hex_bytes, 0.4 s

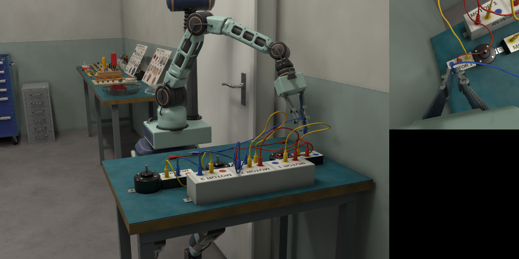R 375 381 1437, 24 88 -40, -96 15 -25, 11. Base. Camera 1333, -1 26 97, 100 2 0

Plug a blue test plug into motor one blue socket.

85D74EA1F7A39D158AFFF800800800
